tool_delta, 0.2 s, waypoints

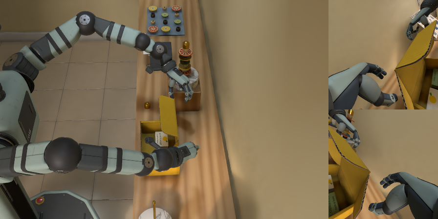R 71 1034 742, -1 92 38, 87 -18 45, 51, tips 12 8 105, 20 71 105, 6 71 105, -8 34 55. L 62 1030 1009, 1 92 -39, -90 18 41, 50, tips 12 -8 104, 20 -70 105, 5 -70 105, -8 -34 56. Base. Camera 1219, 0 74 68, 100 0 0

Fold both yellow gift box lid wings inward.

R509499503501501498501t500500500i500500500m500500500r500500499 L506508501501499499501t500500500i500500500m500500500r500500500 B500500500
